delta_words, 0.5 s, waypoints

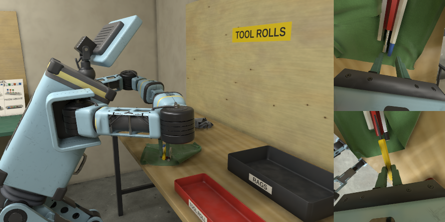R -21 429 1026, 0 100 1, 100 0 -8, 14. L -26 460 1269, -1 100 0, -100 0 9, 34. Base. Camera 501, -1 24 97, 100 2 0

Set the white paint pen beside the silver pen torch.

R up 1 close 4 L down 7 away 6 tipaway 0 close 10 B500500500
